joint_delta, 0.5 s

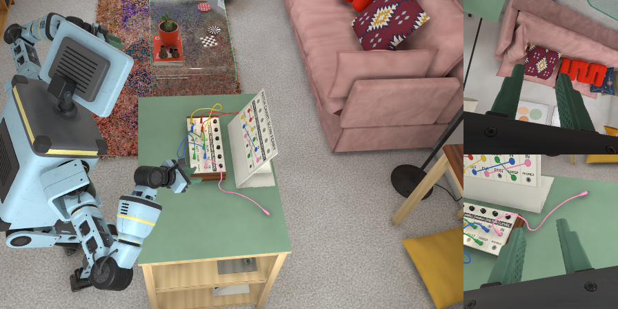R joints 130 94 -62 137 -100 71 42, 456 -379 1067, 81 7 -58, 9 -100 1, 34. L joints 147 93 -79 137 -101 72 42, 458 382 1065, 81 -7 -58, 8 100 0, 34. Torso joints 311. Base. Camera 72 -1126 2350, 34 48 -81, 87 -48 8

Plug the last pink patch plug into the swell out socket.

R500501500500500499500500 L500499500499501500500500 B501502505
